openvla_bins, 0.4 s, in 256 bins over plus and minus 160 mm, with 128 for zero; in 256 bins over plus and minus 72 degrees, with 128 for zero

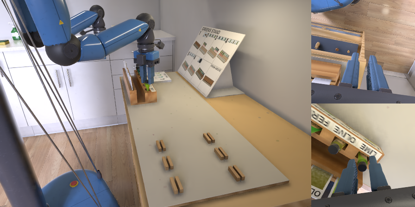R -34 -98 876, 3 90 43, 85 21 -49, 25. L -291 -262 1159, 4 91 42, -22 -40 89, 19. Base. Camera 387, -3 -90 -43

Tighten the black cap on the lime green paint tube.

123 106 113 131 129 126 162 128 128 128 128 128 128 160 128 128 128
